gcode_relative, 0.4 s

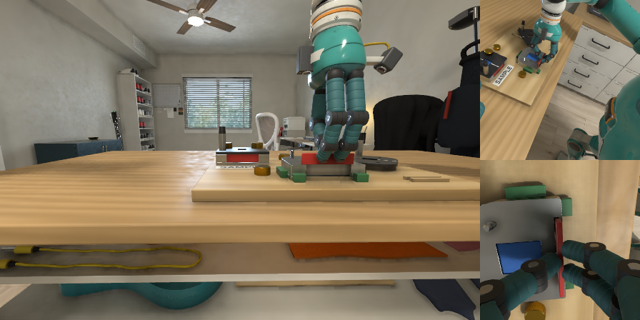R 456 -51 58, -7 -1 -100, -98 -21 7, 0, tips 0 -8 145, 12 9 146, -12 8 147. L 299 268 323, 29 -84 -46, -86 -44 27, 126, tips 0 75 145, 12 -74 147, -12 -74 147. Base. Camera 179 18 87, 97 19 -17, 19 -98 0

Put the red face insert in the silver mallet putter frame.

T1 G91 G1 X0.1 Y0.1 Z2.8
